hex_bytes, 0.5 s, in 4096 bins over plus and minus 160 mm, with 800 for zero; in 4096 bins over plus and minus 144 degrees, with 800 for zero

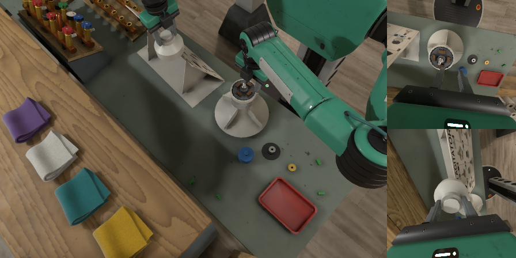R -169 714 635, 1 100 0, 78 -1 63, 51. L 101 783 478, 1 100 0, 69 -1 -72, 34. Camera 1076, -10 92 39, 99 11 0

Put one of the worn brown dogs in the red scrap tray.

8038008008008008009FE85067A88580080181CAFB
